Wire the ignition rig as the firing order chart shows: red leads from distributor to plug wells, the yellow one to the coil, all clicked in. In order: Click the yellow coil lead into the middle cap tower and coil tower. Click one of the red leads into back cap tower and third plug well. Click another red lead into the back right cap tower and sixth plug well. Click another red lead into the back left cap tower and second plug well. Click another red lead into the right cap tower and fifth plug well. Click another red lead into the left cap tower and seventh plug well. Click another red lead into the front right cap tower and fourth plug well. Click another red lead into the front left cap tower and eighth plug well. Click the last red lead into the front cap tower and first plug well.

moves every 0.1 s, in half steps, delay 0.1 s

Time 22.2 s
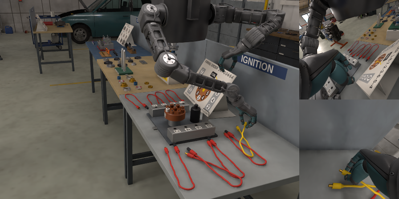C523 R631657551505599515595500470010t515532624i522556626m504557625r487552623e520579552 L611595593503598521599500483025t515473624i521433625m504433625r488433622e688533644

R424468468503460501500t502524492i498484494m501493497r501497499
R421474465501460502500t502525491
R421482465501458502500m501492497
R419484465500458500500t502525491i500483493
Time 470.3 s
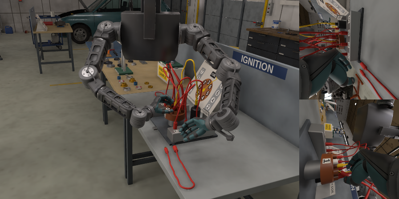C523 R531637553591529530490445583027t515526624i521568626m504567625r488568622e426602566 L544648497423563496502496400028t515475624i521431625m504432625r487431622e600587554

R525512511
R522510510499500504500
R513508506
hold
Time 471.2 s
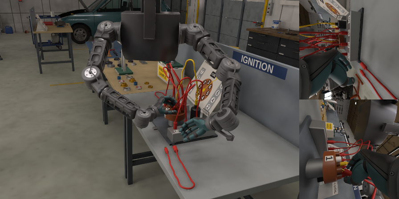C523 R536639555590531530491445583019t515530625i521564626m504564625r488564622e429603565 L544648497423563496502496400028t515475624i521431625m504432625r487431622e600587554

Rt500505500i500493500m500495500r500494500
Rt500504500i500494500m500495500r500494500
Rt501500500m500494500r500494500
Rt501506498i500495498m501498499r500495500
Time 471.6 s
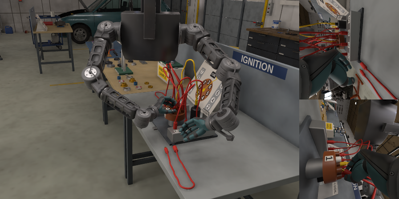C523 R536639555590531530491445583013t515532625i521560627m503560626r488557622e429603565 L544648497423563496502496400028t515475624i521431625m504432625r487431622e600587554

Rt502517494i499490496m501497498
Rt502527490i499485494m501495497
Rt503529488i499482493m500492496r500497499
R500500500
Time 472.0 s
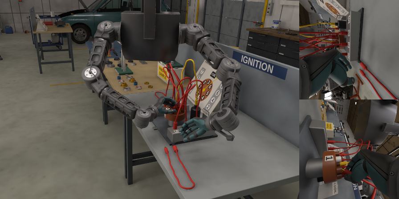C523 R536639555590531530491446583010t515534624i522559626m504559625r488555622e430603565 L544648497423563496502496400028t515475624i521431625m504432625r487431622e600587554

hold
hold
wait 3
R499500503489500493500
R497498505481498487500
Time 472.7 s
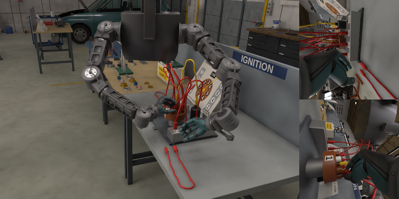C523 R536639555590531530491446584010t515534624i523559626m504559625r487554622e429603566 L544648497423563496502496400028t515475624i521431625m504432625r487431622e600587554

R496498506475500483500
R496498508474500483500
R496500508474500483500
R494502508474500483500r501495498
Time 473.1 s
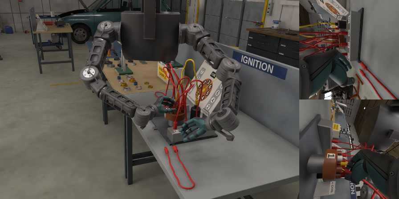C523 R535638556593525525486463592010t515534624i523559626m504559625r487554622e426603566 L544648497423563496502496400028t515475624i521431625m504432625r487431622e600587554

R494502508475500483500
R494504508474500485500
R496504508474500485500
R496504508474500483500
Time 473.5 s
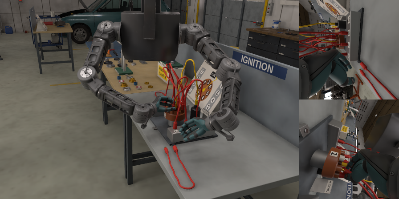C523 R535638557596519521482482597010t515534624i523559626m504559625r488554622e423604568 L544648497423563496502496400028t515475624i521431625m504432625r487431622e600587554

R494504508475500483500
R496504508476500485500
R497504505484500490500
hold
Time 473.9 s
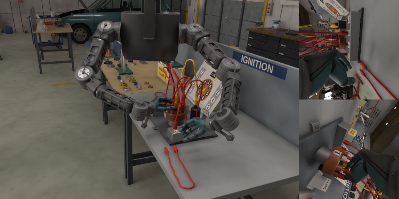C523 R534638558598511519481500598010t515534624i523559626m504559625r488553622e420604569 L544648497423563496502496400028t515475624i521431625m504432625r487431622e600587554

hold
hold
hold
hold
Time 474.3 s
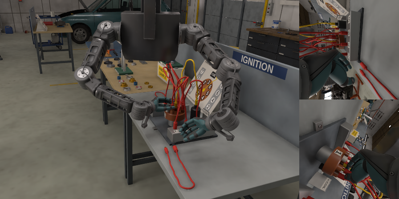C523 R534638558598510518481502598010t515534624i523559626m504559625r488553622e420604569 L544648497423563496502496400028t515475624i521431625m504432625r487431622e600587554

R501502502508500512500t503532486i497480492m501491496
R503506503515498520500t504535483i497478490m501490495r500495498
R503512503514498517500t505536482i498477490m501489495
R501520502
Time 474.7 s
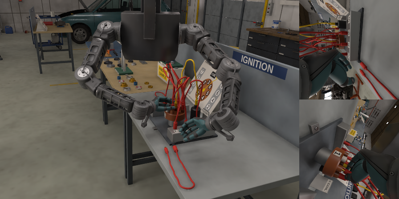C523 R534639558596518520481494598009t514534624i522558626m504559625r487552621e421603568 L544648496423563496502496400028t515475624i521431625m504432625r487431622e600587554

R499520503503500503500r501495498
R499522503
R499524503
R499524503
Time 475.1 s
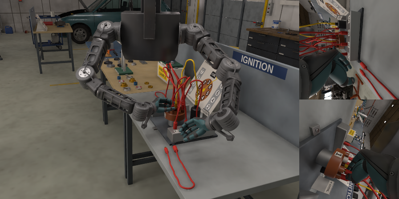C523 R534640558596518520481493598009t511535624i517559626m504559625r487553622e422604568 L544648496423563496502496400028t515475624i521431625m504432625r487431622e600587554

R499524503
hold
R499518503
hold
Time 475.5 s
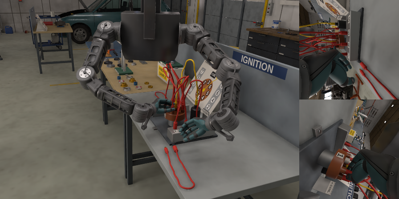C523 R534642558596518520481493598009t510535623i517559626m504559625r488553622e422604568 L544648496423563496502496400028t515475624i521431625m504432625r487431622e600587554

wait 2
R499510503
R499504504
R499500504
R499496504
hold
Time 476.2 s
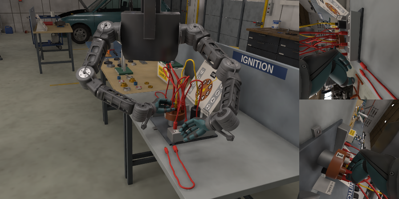C523 R534641558596519520481493598009t511535624i518558626m504559625r488553622e422604568 L544648496423563496502496400028t515475624i521431625m504432625r487431622e600587554

hold
R501498502
hold
hold
